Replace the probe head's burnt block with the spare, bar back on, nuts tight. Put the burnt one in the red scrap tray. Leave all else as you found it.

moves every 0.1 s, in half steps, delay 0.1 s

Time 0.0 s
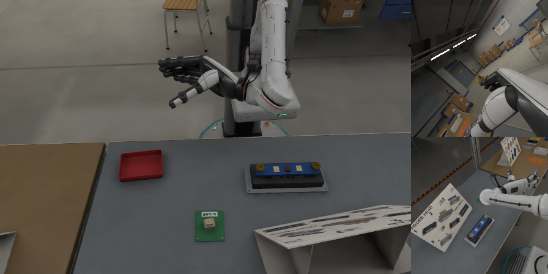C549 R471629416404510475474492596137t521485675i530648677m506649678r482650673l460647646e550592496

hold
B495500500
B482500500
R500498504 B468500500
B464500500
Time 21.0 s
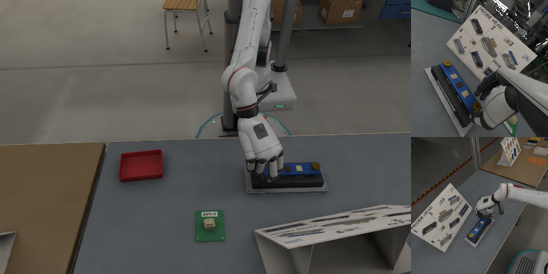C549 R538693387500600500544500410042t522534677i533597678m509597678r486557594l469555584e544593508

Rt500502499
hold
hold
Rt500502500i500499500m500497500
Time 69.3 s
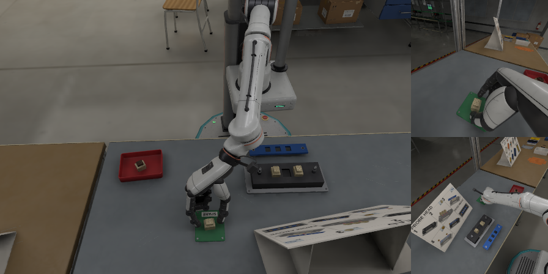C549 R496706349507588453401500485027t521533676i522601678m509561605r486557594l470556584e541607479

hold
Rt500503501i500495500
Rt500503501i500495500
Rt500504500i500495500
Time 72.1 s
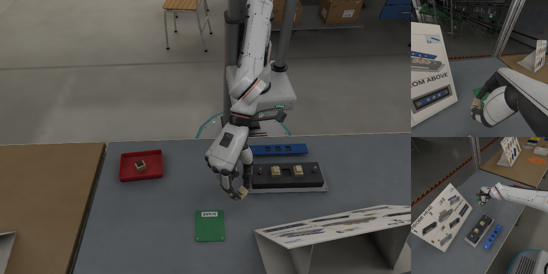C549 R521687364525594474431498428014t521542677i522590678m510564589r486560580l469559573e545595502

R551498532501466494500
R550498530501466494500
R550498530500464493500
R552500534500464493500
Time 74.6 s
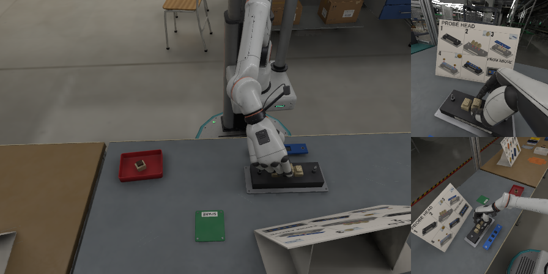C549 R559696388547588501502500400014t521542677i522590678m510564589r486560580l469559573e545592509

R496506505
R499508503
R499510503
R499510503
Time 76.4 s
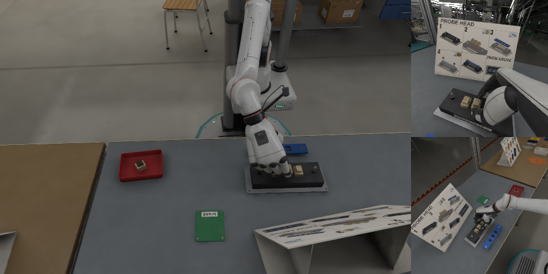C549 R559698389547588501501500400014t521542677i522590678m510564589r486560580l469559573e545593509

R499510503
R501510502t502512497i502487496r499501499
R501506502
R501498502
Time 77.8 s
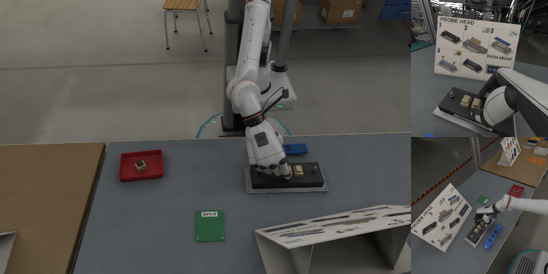C549 R559699389547588500501500400016t522541677i522592678m510564589r485561579l469559572e545593508

R498496501t500498500i500502500
R498488501t500496500i500504500m500500501r500500501l500500501
R499478503t500493500i500507500m499501505r501496504l500500504
R499468503m499498509r500497509l501497507
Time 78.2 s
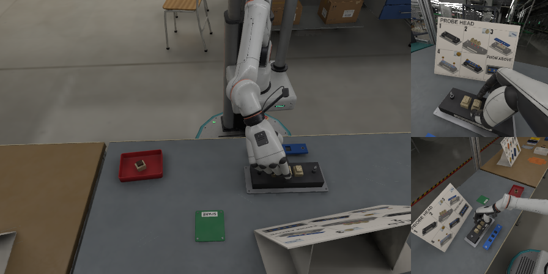C549 R559698389547588500501500400021t522537677i522595678m510564590r485560580l468559573e545593509

R499460503m499500508r500499506l501498504
R501462506500500507500t500499500m500498509r500500504l501498506
R505468511501500516500m500498506r500500503l501498504
R504478518499500522500m500499505r500500503l501498504
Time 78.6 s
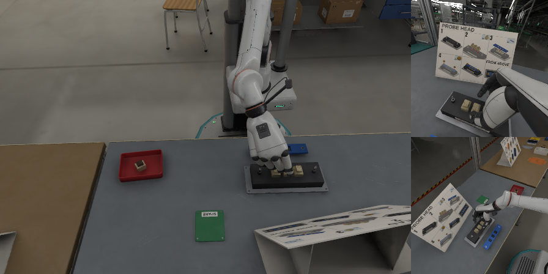C549 R559690390544590500501500400027t522533677i522601678m509562602r486557588l469556581e546592513

R505484523499500522500r500500503l500500502
R504492521501498516500r500500503l500500502
R502496518500498512500r500500503
R500500512
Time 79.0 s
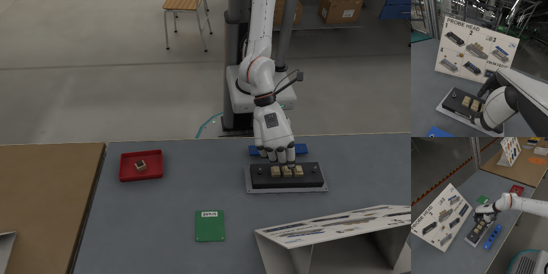C549 R559688394531595500501499400027t522533677i522601678m509561605r486557592l469555584e549590521

R500498504
hold
hold
hold
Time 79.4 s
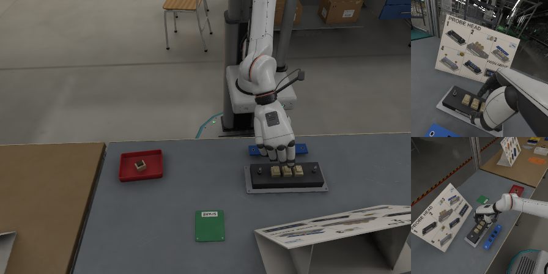C549 R559688395529596500501499400027t522533677i522601678m509561605r486557594l469555585e549590523

hold
Rt500495501i500507501m500500506
Rt499480503i500523503m498507532
Rt500466502i505532502m497538561
Rt501464498i508532498m499571561
Rt501473495i506522496m502569534
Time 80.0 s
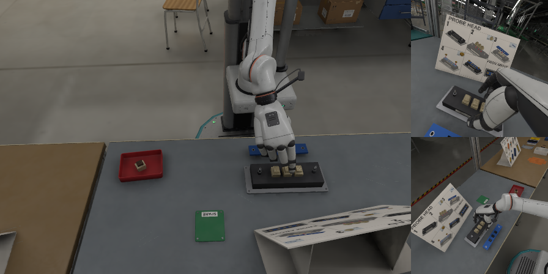C549 R559688395530596500502499400066t521511680i524625681m507571644r486557594l469555585e549590523

Ri507513496m502547508
Rm502522500
hold
Rt500505501i501502499m500499499
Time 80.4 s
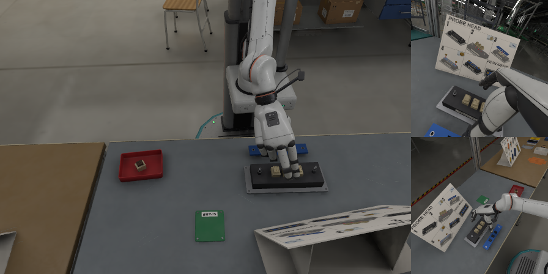C549 R559688395530596500502499400137t522485675i533644679m509646678r486557594l469555585e549590523

R500498512500500504500t500513502i500498499m500491500
R501500525500500507500t499517501i500493499m500488500
R503500536499500510500t499513500m500487500
R502500541501500513500t500511500i501491499m500488500
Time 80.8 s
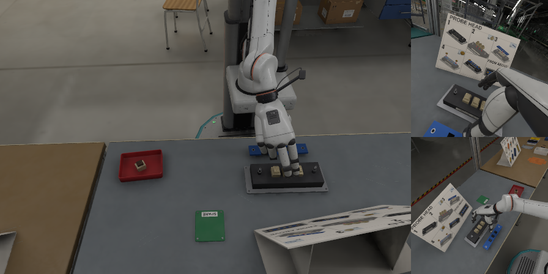C549 R559688397527596500502499400120t522498677i533638679m509640678r486557594l469555585e550590525

R503498543501500516500t500512500i501489500m500488500
R503500543501500516500t500514500i500489500m500488500
R502504541501498516500t500511500i500488500m500488500
R502508541502498518500t500510500i500488500m500488500
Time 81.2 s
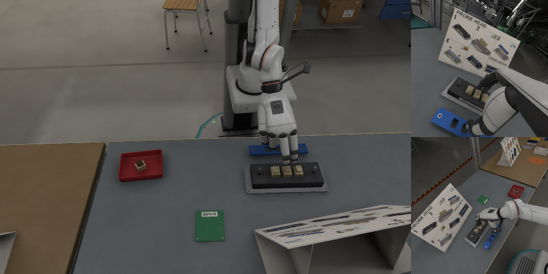C549 R559688405518598499501499400093t521511677i534626678m509626678r486557594l469555585e551590536

R504514540502498518500t500509500i500488500m500488500
R504522537501500516500t500508500i500488500m500489500
R504532528501500513500t500501500i500498500m500499500r500500499l501500499
R501538521t500497500i500499500m500499500r500500501l501500500
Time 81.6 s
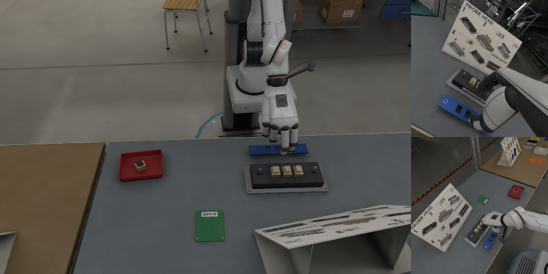C549 R559691414504600499502499400061t521526677i534609678m509608678r486557594l469555585e550591544

R500540512502500503500t500502500i500498500m500498500r500500501
R500538507i500496500r500500499l500501500
R499522503t500501500i500499500m500499500r500500499
R498508501t500501500i500499500r499500500
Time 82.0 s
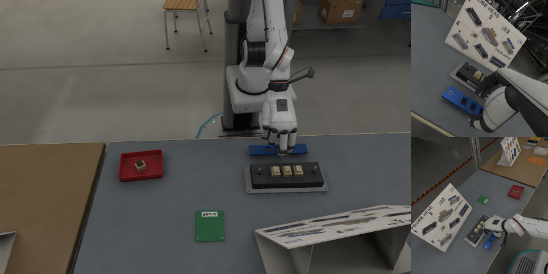C549 R560700417500600500502500400057t521527677i534606678m509605678r486557594l470555585e550591543

Rm500499500r500500501
Rm500499500l500499500
hold
hold
Rl501500500
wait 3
R498514501500498500500
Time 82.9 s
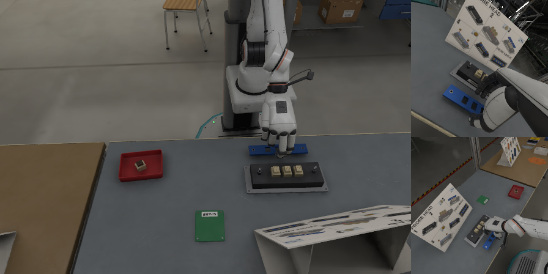C549 R560701418500600500502500400056t521528677i534605678m509604678r486557594l470555584e550590543

R497526499
R500530500
R500526500
R499514503
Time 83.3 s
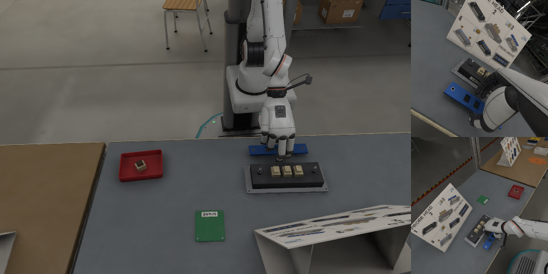C549 R560706417500600500503500400056t521528677i534605678m509604678r486557594l470555584e550590540

hold
R498498501
hold
R500500500
hold
Rt500503500i500497500m500497500
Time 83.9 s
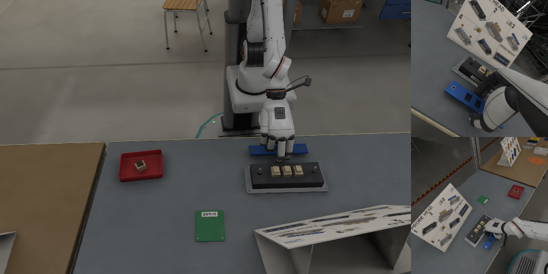C549 R559707417500600500503500400056t521528677i534605678m509604678r486557594l470555584e550590539

Rt500505500i500495500m500495500
Rt500505500i500495500m500495500
Rt500505500i500495500m500495500
Rt500504500i500495500m500495500
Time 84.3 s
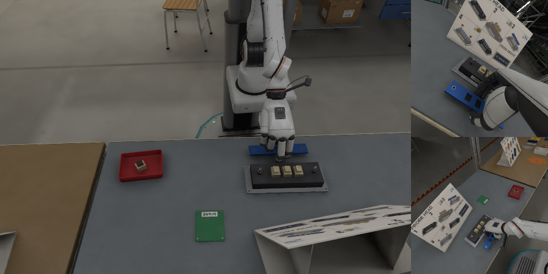C549 R559707417500600500503500400046t522533677i534599678m509599678r486557594l470555584e550590539

Rt500504500i500494500m500495500
Rt500505500i500494500m500499500
Rt500504499i500498499m500499499r500500499
Rt500510497i499497498m500497498r500500496l500501497
Rt501515496i499494498m500493498l501500496
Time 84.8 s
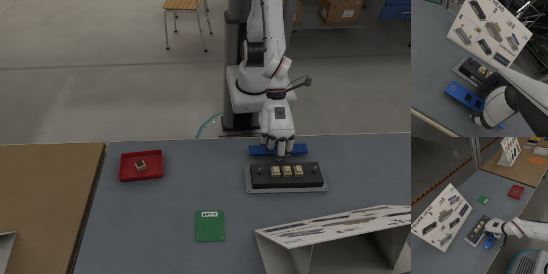C549 R559707417500600500503500400039t522535677i534595679m509596678r486557594l470555584e550590539

Ri499493498r500500496l501501496
R500490500i499492498r500500496l501501496
R500480500r500500496
R499462498t501514497r500501496l500501497
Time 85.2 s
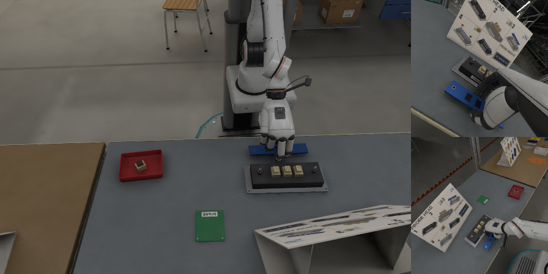C549 R559707417500600500503500400037t522537676i534595678m509595678r486557588l470556579e550590539

R500446493r500501496l500501497
R500432477
R501434460r499501496l500501497
R502452435
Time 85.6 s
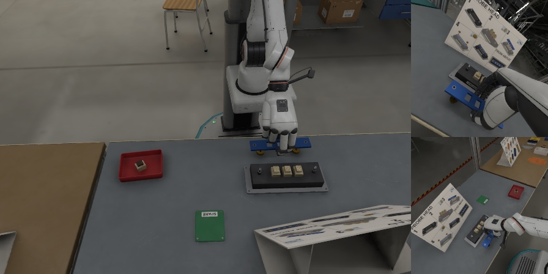C549 R560696415500600500503500400037t522537676i534595678m509595678r486558584l470558575e550590543

R504478420
R503496414500502500500r500502498l500501499
R504500415
R502504435
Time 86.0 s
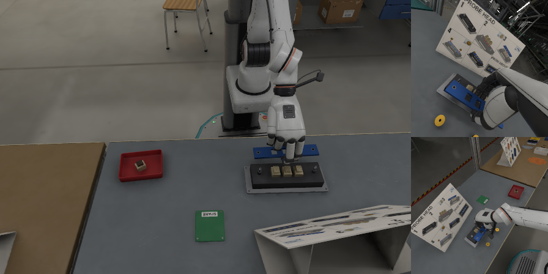C549 R560690399500600501502501400037t522537676i534595678m509595678r486559580l469559573e550590528

R501508457
R499506479
R500500496
hold
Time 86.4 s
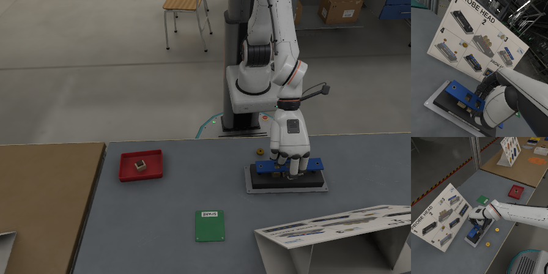C549 R561692388500600501502501400037t522537676i534595678m509595678r486560580l469560572e551591517

hold
hold
hold
R498498501
